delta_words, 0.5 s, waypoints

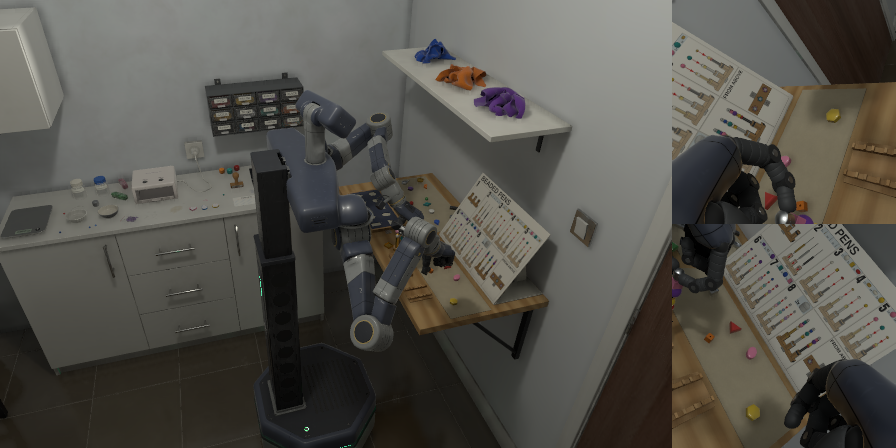R 294 996 1196, 0 100 0, 70 0 72, 13, tips 17 27 106, 18 66 108, 6 43 74, -10 40 66, -21 39 59. L 255 1045 1419, 0 100 0, -91 0 41, 0, tips 12 -36 106, 25 -55 109, 7 -44 73, -10 -41 65, -22 -40 59. Base. Camera 2062, 0 57 82, 100 0 0

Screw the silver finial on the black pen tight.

R right 0 ccw 1 close 1t501501500i500500500m500500500r500500500l500500500 L down 1 away 1 tipaway 0 open 3t500503500i500495500m500500499r500500499l500500499 B500500500
